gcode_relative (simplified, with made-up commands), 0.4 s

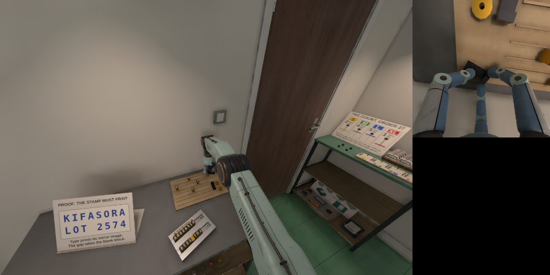R 693 -89 32, 4 -6 -100, 38 92 -4, 28, tips 0 -22 146, 19 12 146, -20 11 146. Base. Camera 54 178 726, 80 -31 -52, -36 -93 0

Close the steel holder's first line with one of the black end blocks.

G91 G1 X0.0 Y0.0 Z0.0 A0.0 B0.0 C0.0 S18.7
M100 (thumb) 0.0 5.1 0.0
M100 (index) -4.1 -1.8 -0.4
M100 (middle) 3.9 -2.0 0.0
